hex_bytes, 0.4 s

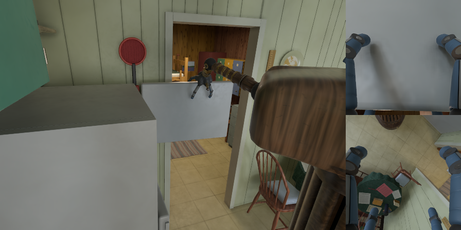R 888 57 860, -11 99 8, -11 -10 99, 195, tips 0 -110 179, 109 0 179, 0 109 179, -109 0 179. L 220 324 1470, -12 76 64, -57 47 -67, 185, tips 0 102 179, 103 0 179, 0 -102 179, -102 0 179. Camera 1917, 1 35 94, 100 -2 0

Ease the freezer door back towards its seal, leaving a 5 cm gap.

7FD7FA7FE80080080000080080080080080080080080080080080080095C9436537C683D9000D9800800800800800800800800800800800800
